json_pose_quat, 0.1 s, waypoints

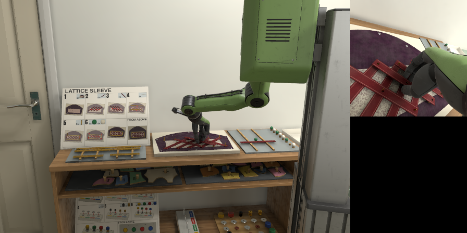R 316 -498 39, -2 -2 -100, -39 -92 2, 15, tips 14 31 125, 23 62 125, 6 61 126, -10 41 62. Base. Camera 103 886 548, 22 -94 -27, -97 -23 0
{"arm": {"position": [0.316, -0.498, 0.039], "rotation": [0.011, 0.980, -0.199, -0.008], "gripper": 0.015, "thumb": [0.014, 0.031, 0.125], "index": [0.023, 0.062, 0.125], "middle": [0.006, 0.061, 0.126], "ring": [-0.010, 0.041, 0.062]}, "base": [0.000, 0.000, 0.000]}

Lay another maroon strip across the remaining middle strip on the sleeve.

{"arm": {"position": [0.316, -0.499, 0.038], "rotation": [0.018, 0.980, -0.199, -0.009], "gripper": 0.025, "thumb": [0.014, 0.026, 0.125], "index": [0.023, 0.067, 0.125], "middle": [0.006, 0.066, 0.126], "ring": [-0.010, 0.041, 0.063]}}
